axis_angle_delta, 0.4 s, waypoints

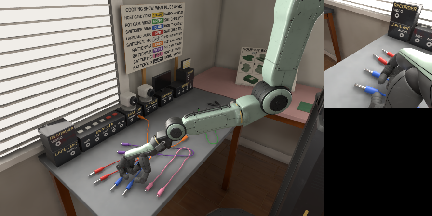R 437 320 18, -8 47 -88, 99 16 0, 10, tips 22 35 128, 23 77 130, 8 52 89, -14 49 80. Base. Camera 56 727 635, 46 -75 -48, -85 -52 1

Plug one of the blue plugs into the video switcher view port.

position: -0.2 0.8 -1.9; rotation: 0.90 -0.33 -0.28 0.1; gripper: 1.0; thumb: 0.0 0.0 0.0; index: 0.0 0.0 0.0; middle: 0.0 0.0 0.0; ring: 0.0 0.0 0.0
base: 0.0 0.0 0.0
